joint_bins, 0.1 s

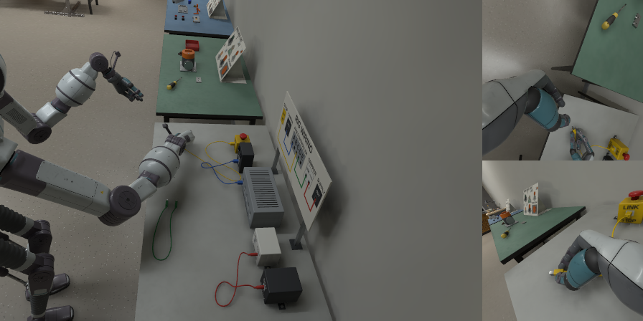R joints 70 16 -67 72 59 -29 50, 803 205 818, -14 72 -68, 98 19 0, 0, tips 23 42 153, 26 70 155, 9 53 89. L joints 31 23 23 115 41 -100 119, 668 432 967, 67 -64 -37, 0 -50 86, 10, tips 22 -36 153, 23 -80 155, 9 -54 93. Torso joints 492. Base. Camera 362 -1087 1885, 42 63 -65, 88 -45 14

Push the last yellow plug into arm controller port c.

129 130 130 132 126 124 133 0 127 126 130 127 129 129 128 128 127 128 128 128 128 128 128 128 23 128 128 128 128 128 128 128 128 128 128 128 128 128
